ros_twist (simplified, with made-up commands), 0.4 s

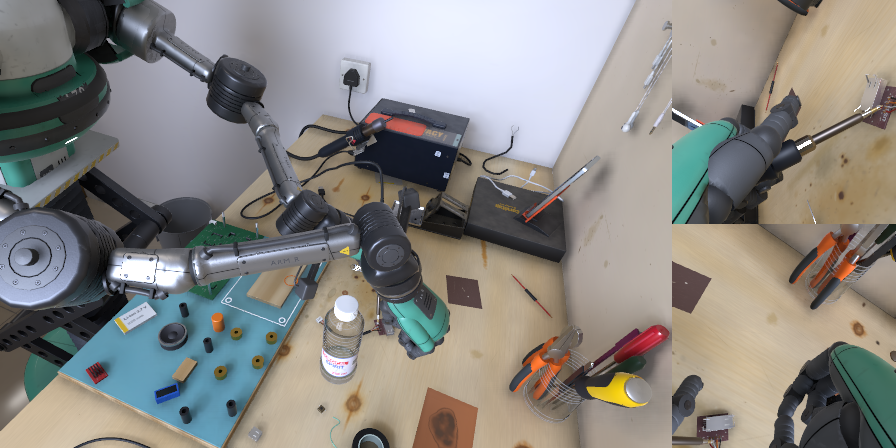R 689 -149 65, -22 19 -96, 96 -14 -25, 0, tips 17 40 106, 19 51 107, 7 44 68, -10 41 61, -22 40 55. L 653 0 39, 17 50 -85, -98 6 -17, 0, tips 66 -95 79, 22 -46 76, 5 -43 70, -12 -40 63, -29 -44 58. Base. Camera 618 -517 558, -9 76 -64, 98 18 7

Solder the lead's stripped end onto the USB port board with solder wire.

right_twist: {linear: {x: 0.000, y: 0.000, z: 0.000}, angular: {x: 0.00, y: 0.00, z: 0.00}}
right_gripper: {position: 0.000}
right_thumb: {thumb_x: 0.000, thumb_y: 0.000, thumb_z: 0.000}
right_index: {index_x: 0.000, index_y: 0.000, index_z: 0.000}
right_middle: {middle_x: 0.000, middle_y: 0.000, middle_z: 0.000}
right_ring: {ring_x: 0.000, ring_y: 0.000, ring_z: 0.000}
right_little: {little_x: 0.000, little_y: 0.000, little_z: 0.000}
left_twist: {linear: {x: 0.003, y: 0.003, z: -0.007}, angular: {x: 0.00, y: 0.00, z: 0.00}}
left_gripper: {position: 0.000}
left_thumb: {thumb_x: 0.000, thumb_y: 0.000, thumb_z: 0.000}
left_index: {index_x: 0.000, index_y: 0.000, index_z: 0.000}
left_middle: {middle_x: 0.000, middle_y: 0.000, middle_z: 0.000}
left_ring: {ring_x: 0.000, ring_y: 0.000, ring_z: 0.000}
left_little: {little_x: 0.000, little_y: 0.000, little_z: 0.000}
cmd_vel: {linear: {x: 0.000, y: 0.000}, angular: {z: 0.000}}
